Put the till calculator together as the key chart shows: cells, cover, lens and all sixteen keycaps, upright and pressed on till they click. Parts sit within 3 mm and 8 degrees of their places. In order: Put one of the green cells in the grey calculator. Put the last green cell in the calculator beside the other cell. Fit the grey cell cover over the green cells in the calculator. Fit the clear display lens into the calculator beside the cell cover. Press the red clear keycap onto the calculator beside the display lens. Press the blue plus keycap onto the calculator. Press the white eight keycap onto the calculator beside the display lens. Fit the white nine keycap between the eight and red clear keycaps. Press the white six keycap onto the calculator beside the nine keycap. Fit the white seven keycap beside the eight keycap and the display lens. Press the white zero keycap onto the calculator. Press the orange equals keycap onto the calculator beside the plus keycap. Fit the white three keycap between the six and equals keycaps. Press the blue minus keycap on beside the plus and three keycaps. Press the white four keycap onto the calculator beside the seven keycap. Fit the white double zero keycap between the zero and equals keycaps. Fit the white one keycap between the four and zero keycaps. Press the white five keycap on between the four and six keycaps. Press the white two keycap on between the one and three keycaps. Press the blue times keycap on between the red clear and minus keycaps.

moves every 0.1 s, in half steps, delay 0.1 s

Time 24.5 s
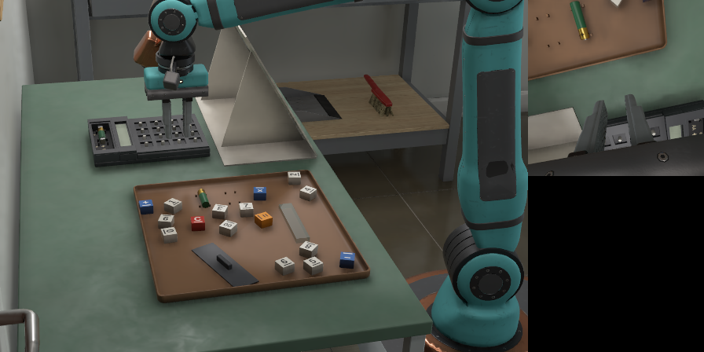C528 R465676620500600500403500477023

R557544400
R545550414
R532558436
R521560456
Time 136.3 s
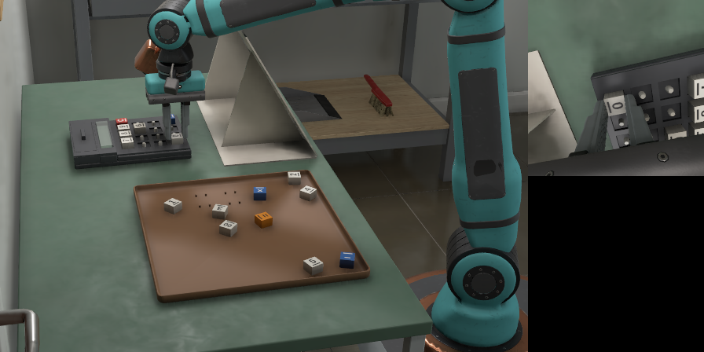C528 R460690650500600500403500475022

R502494499500500500509
hold
hold
R502490500
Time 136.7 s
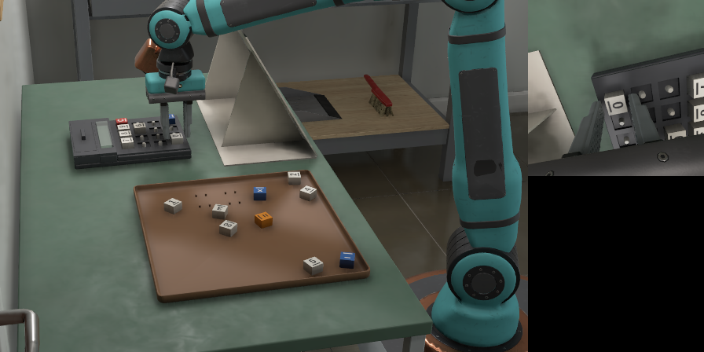C528 R460689650500600500403500475031

R502478499
R506460491
R516446477500498500500
R530440454500494500500
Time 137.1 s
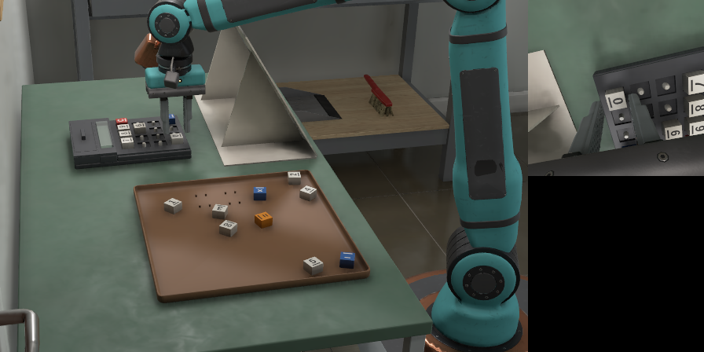C528 R460685650500600500403500475031

R546442427500488500500
R558452406500484500500
R569466391500482500500
R574480385500482500500
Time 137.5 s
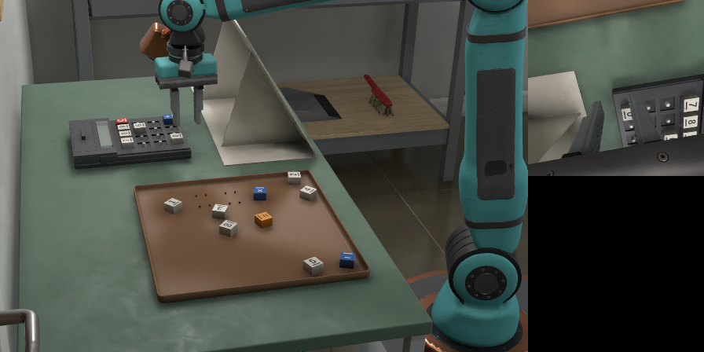C528 R468676638500600500405500469031

R575488382500482500500
R575496381498482499500
R575498382498482499500
R574500382498482499500
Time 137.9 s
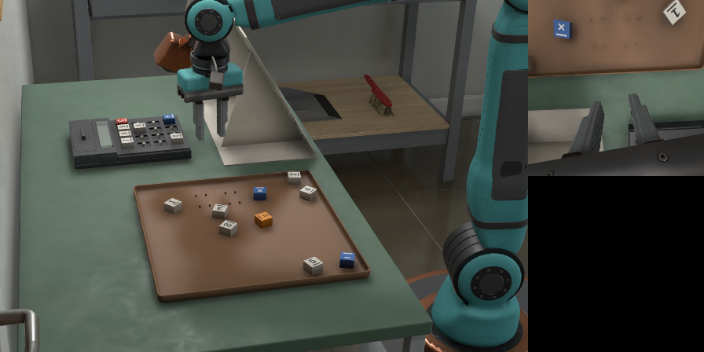C528 R480675617500600501409500458031

R575502381498482499500
R573510383498484499500
R571520386498488499500
R565532396498492499500
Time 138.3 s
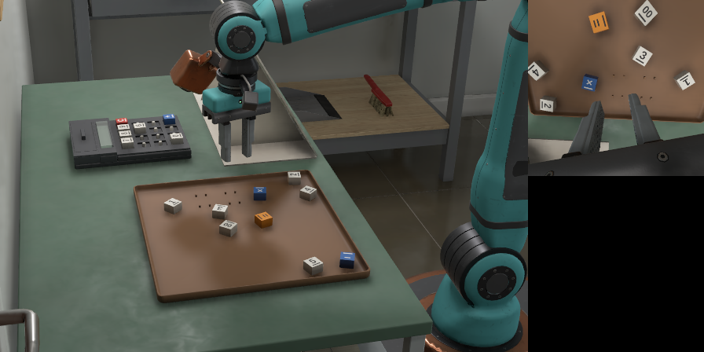C528 R494676595500600501414500449031

R556542410
R546552430
R533558447
R520558468
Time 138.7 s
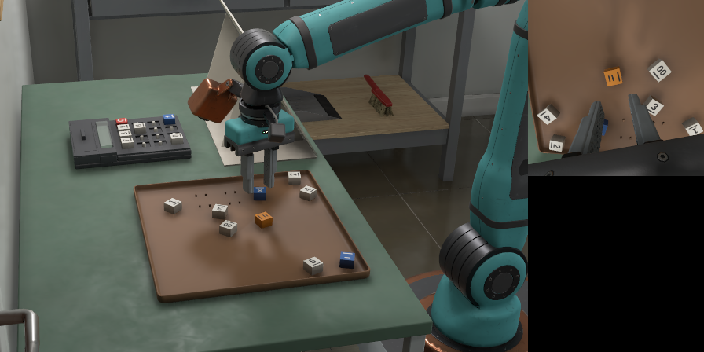C528 R502683582500600501415500447031

R511554483
R505542496
R503530499
R502516501
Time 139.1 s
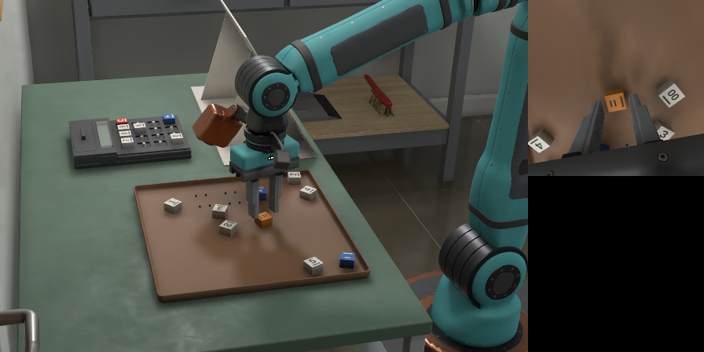C528 R504692579500600500415501447031

hold
R502502501
hold
hold
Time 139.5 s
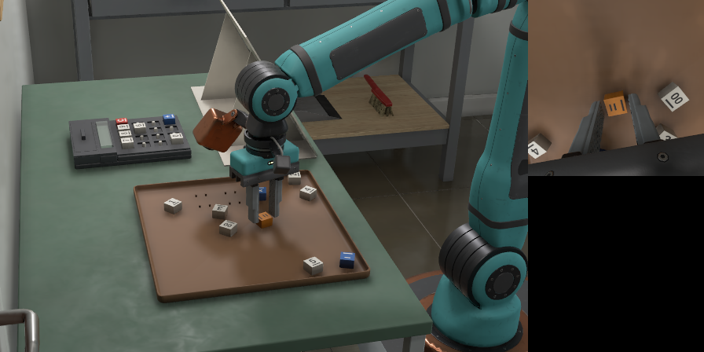C528 R504694579500600500415500447031

hold
hold
hold
R502498501
hold
hold
R502498501500500500469
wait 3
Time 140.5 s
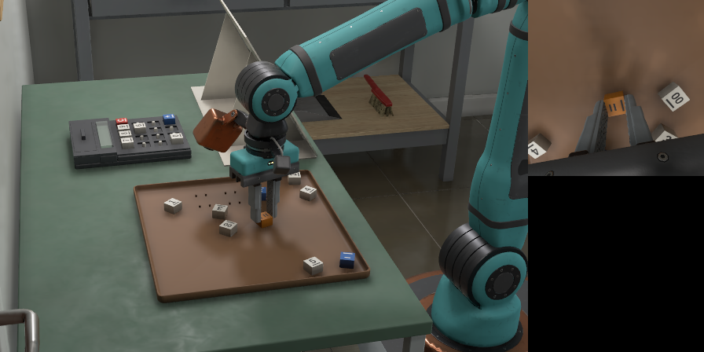C528 R504694579500600500415500447022

R502490501
R502478501
R500460504499496502500
R492448509499490502500
R485444517500480500500
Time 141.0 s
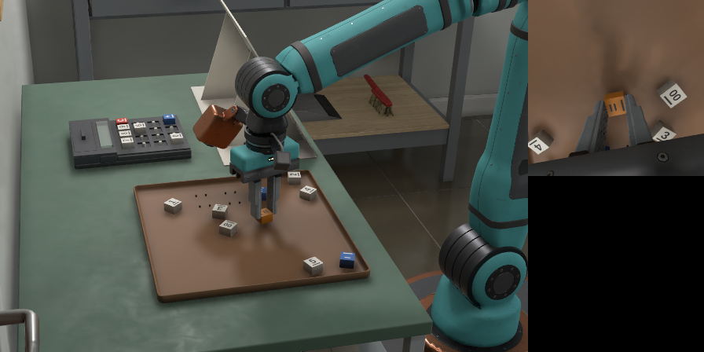C528 R504692579500600500415500447022

R478450524500468500500
R473458528500460500500
R472466529500454500500
R472472529502452501500
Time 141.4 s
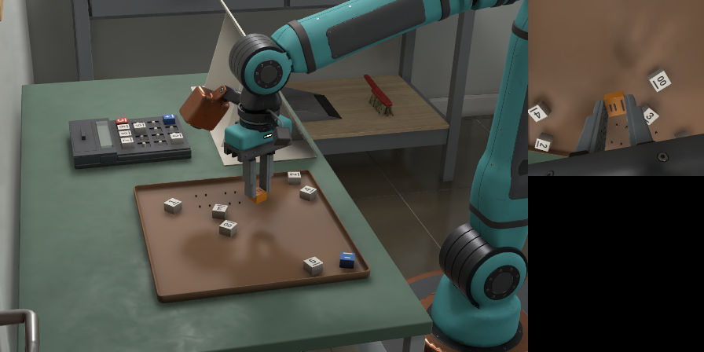C528 R500683583500600500425500434022

R472478531501452501500
R469480532501452502500
R469482532500452500500
R469484533500452500500
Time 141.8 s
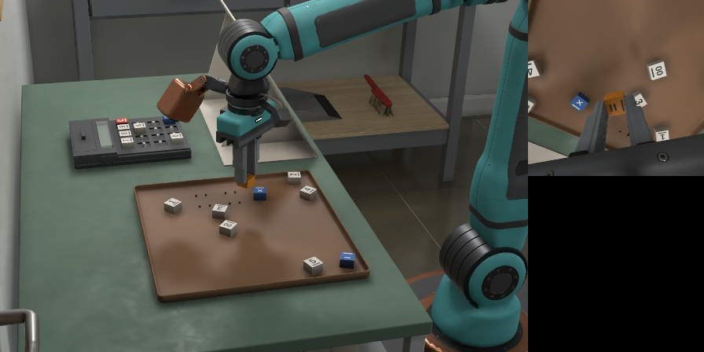C528 R494678589500600500450500413022

R470486534500452500500
R471486534500452500500
R471488533500452500500
R470488535501452502500
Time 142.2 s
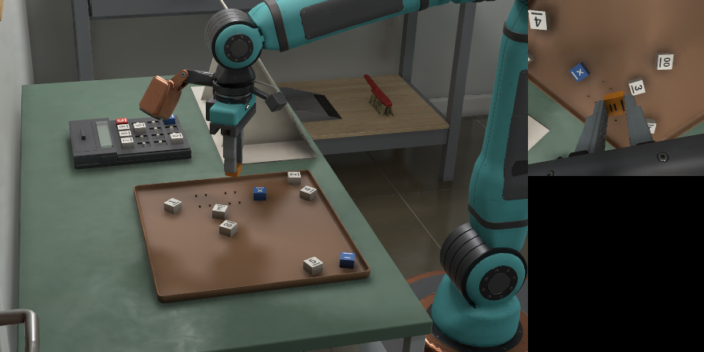C528 R489677594500600500474500403022

R470492536500452502500
R470494536500452502500
R471494535500452500500
R471494535500452500500
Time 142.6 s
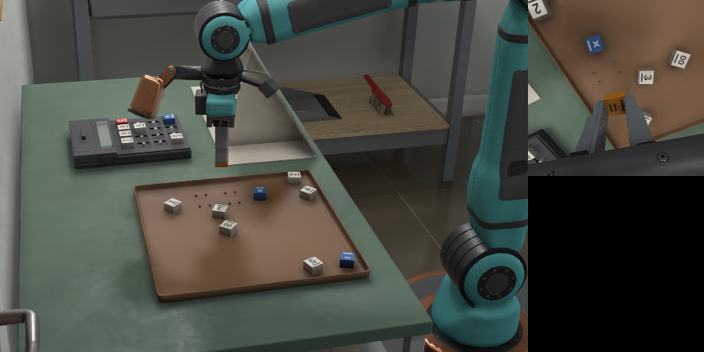C528 R484675600500600500503500400022

R472496537500452500500
R473498538500454500500
R474498539500454500500
R474496540500452500500
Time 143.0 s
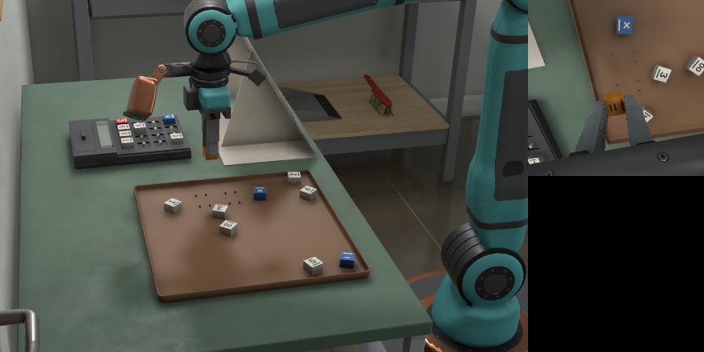C528 R479675606500600500532500405022

R477496540500452500500
R478498540500452500500
R478500540502452501500
R477498540502452501500
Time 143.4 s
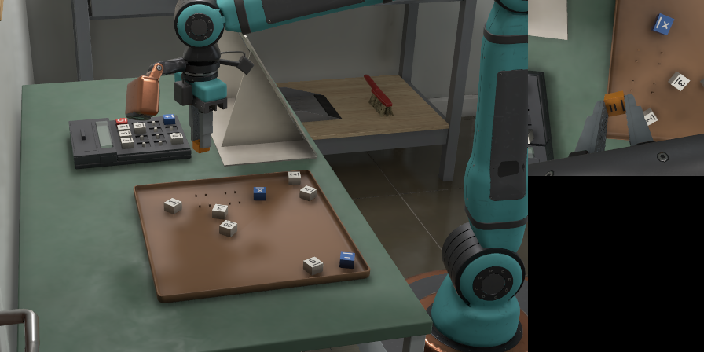C528 R474675613500600500557500418022

R477498541502452501500
R480496542500452500500
R480498543500452500500
R481498543500452500500
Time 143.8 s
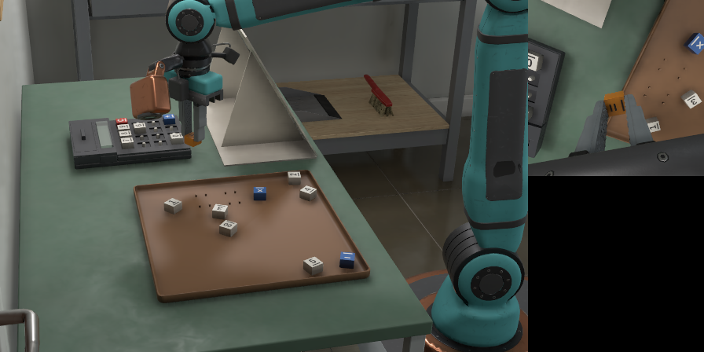C528 R470675621500600500581500441022

R481498544502452499500
R483498542502452499500
R485498543500452500500
R484498543500452500500
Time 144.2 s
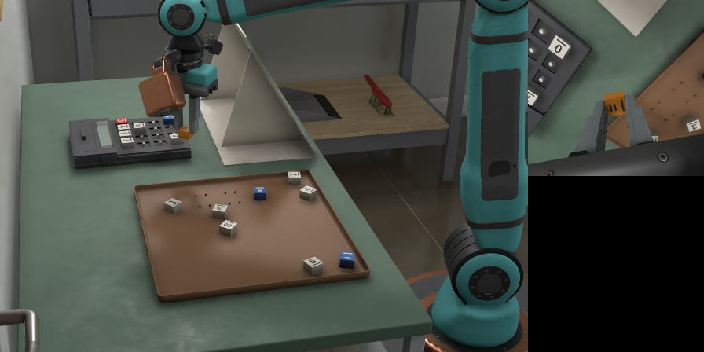C528 R466675628500600500594500467022

R486498544500452500500
R485498544502452500500
R487498546502452500500
R486496551500452500500
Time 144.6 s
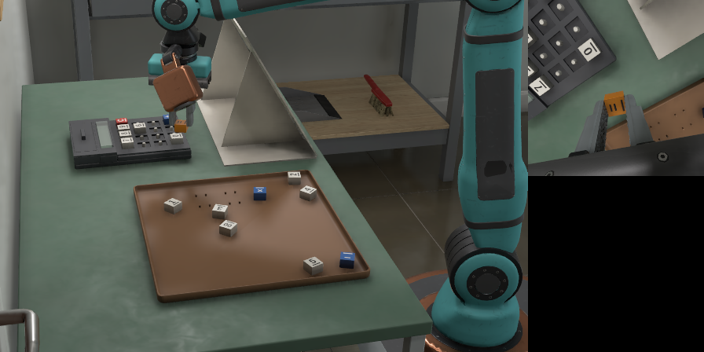C528 R464675635500600500600500492022

R484498560500452500500
R481498577500462500500
R478502598502476500500
R478508606
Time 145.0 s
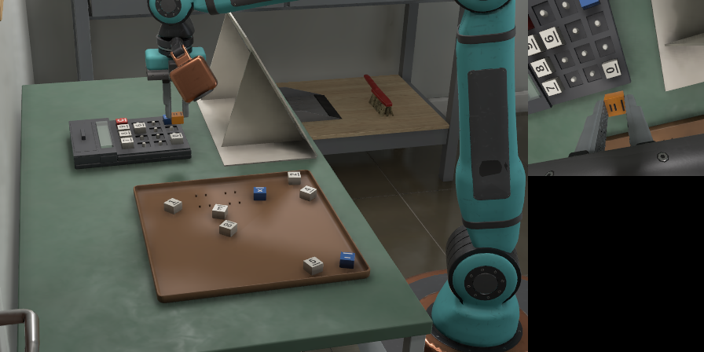C528 R460675647500600500597500522022

R479518602
R485528581
R489536557
R496538532
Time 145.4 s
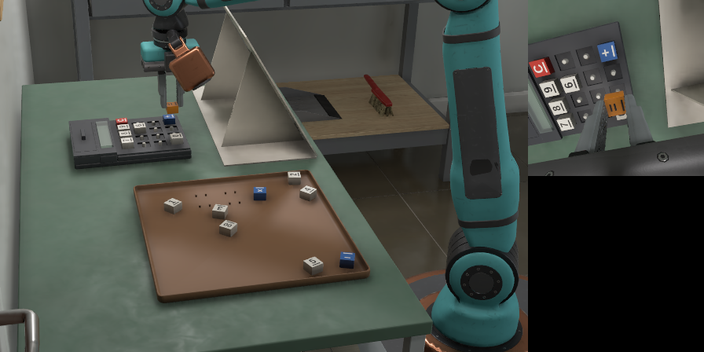C528 R456679664500600500597500525022

R498532514
R501522502
hold
hold
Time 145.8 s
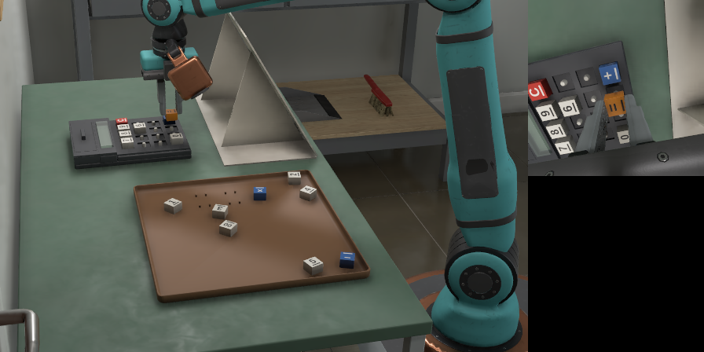C528 R456684667500600500597500525022

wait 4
R503496497
hold
hold
hold
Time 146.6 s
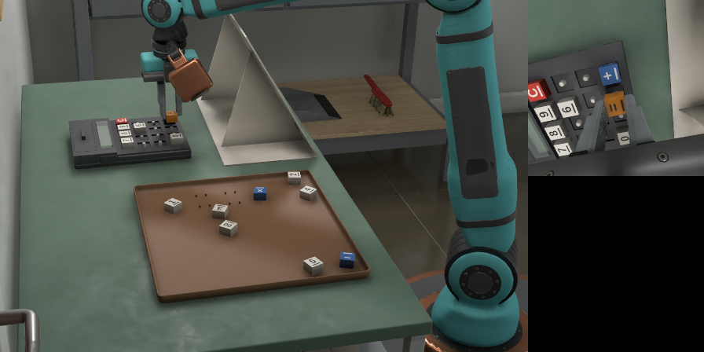C528 R456684666500600500597500525022

R502506499
R502514499
R502520499
R502520499
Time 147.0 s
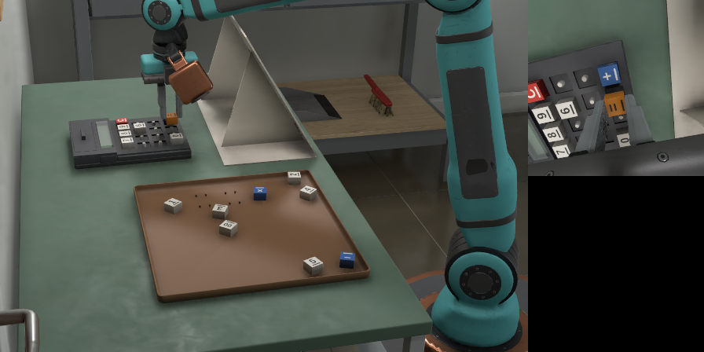C528 R456687666500600500597500525022

R502520499
R500520498
R500520498
R502516499
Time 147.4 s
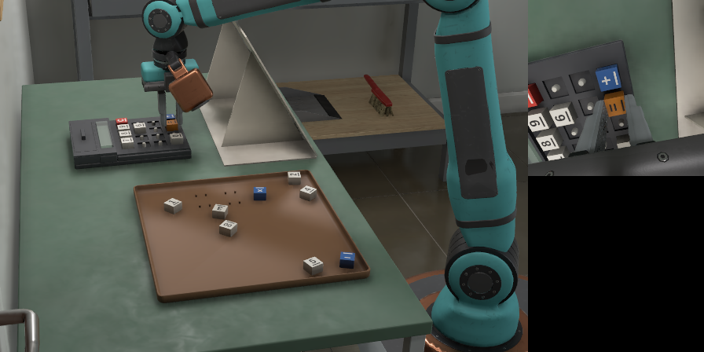C528 R456690666500600500597500525022

R502516500
R502514500
R502504500
R502496499
R502494499
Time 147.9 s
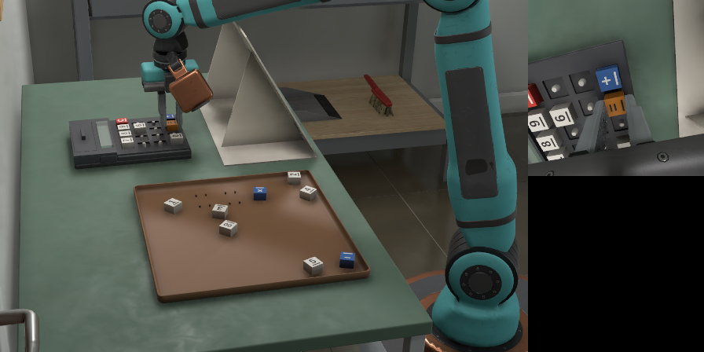C528 R456690666500600500597500525022

hold
hold
R502492499500500500510
R502492499500500500509
hold
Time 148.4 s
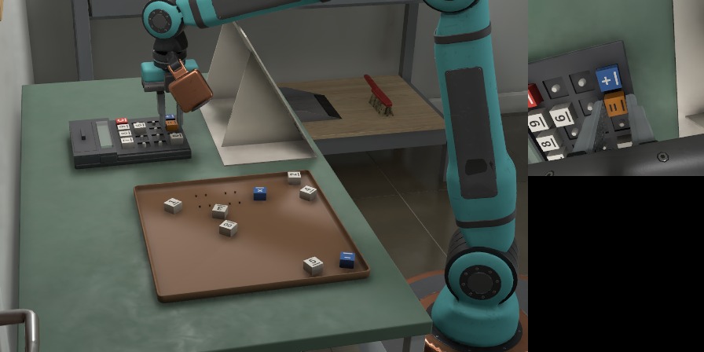C528 R456689666500600500597500524031

hold
R502496500
R502484499
R503470497
R507452481500502500500
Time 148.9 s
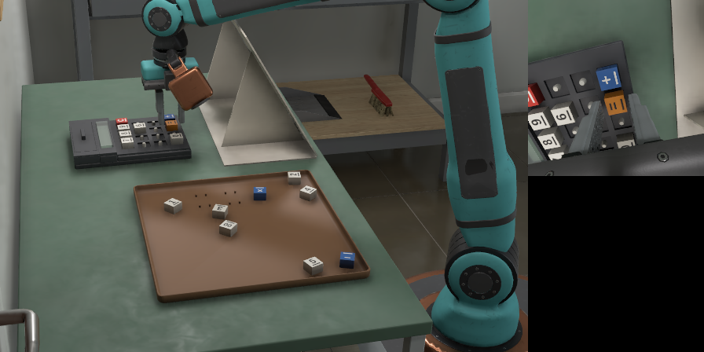C528 R456687666500600500597500524031

R514440462500504500500
R525438432500510500500
R537444406500516500500
R545460385500520500500
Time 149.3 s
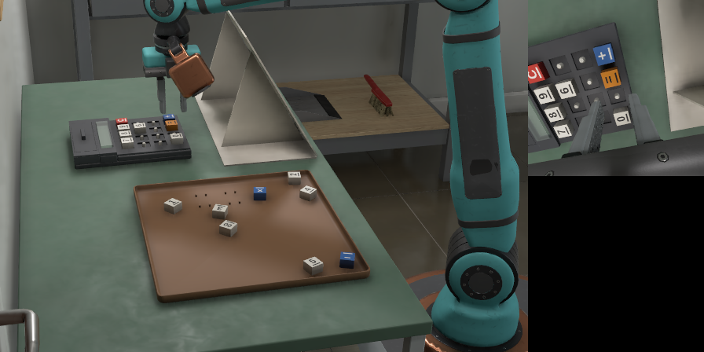C528 R459678657500600500598500520031

R548474373500522500500
R548486368498522500500
R547494367498522500500
R549496366498522500500
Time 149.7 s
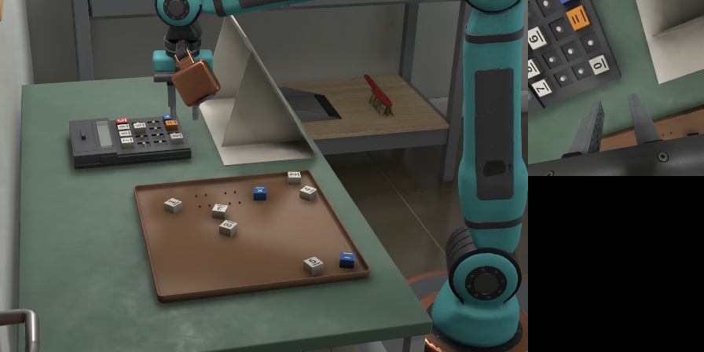C528 R467675635500600500600500506031

R550500367498522500500
R550500367498522500500
R549506368498522500500
R547514370498522500500
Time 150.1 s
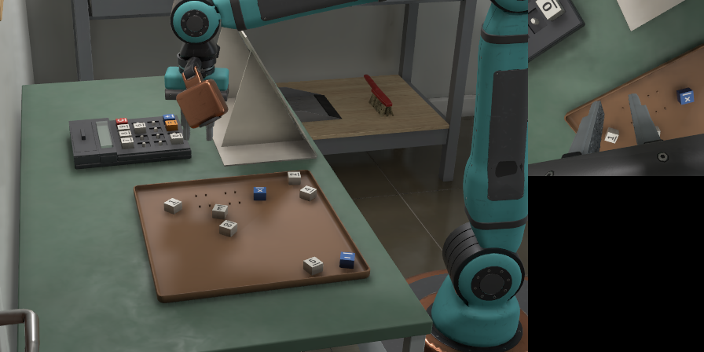C528 R475675612500600501600500493031

R547524376498522500500
R542536389498520500500
R535546404498516500500
R526554428498512500500
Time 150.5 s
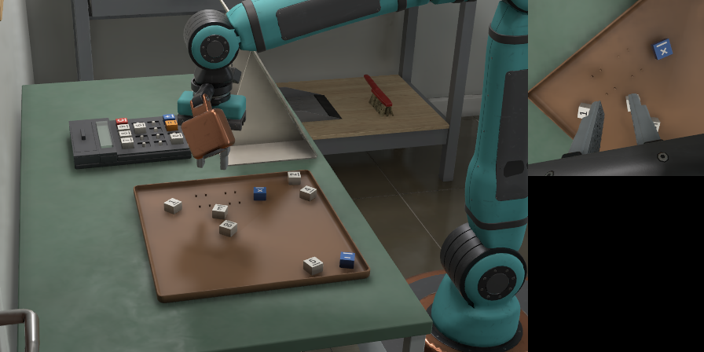C528 R482680593500600501598500481031

R518560449498508500500
R512558473
R506550488
R501536498
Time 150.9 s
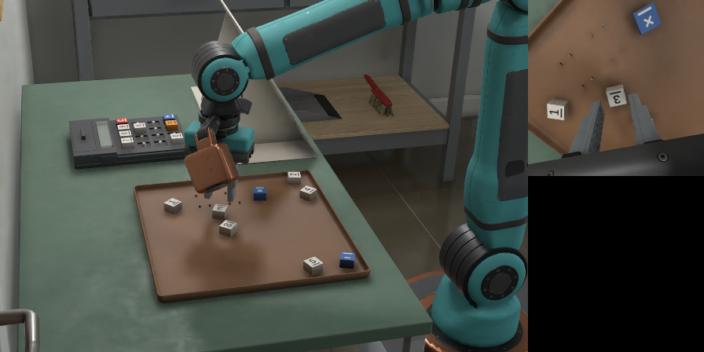C528 R484691586500600500597500477031

R502524500
R502514500
hold
hold
